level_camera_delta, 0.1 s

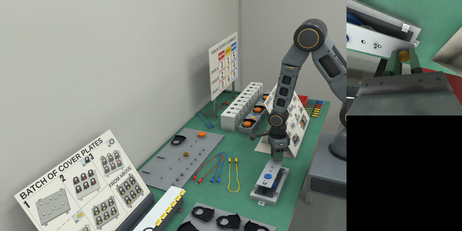R 360 787 1126, 0 100 0, 1 0 100, 25. Base. Camera 878, -5 44 90, 99 11 0

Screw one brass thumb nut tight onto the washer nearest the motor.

R500500500500500500510 B500500500
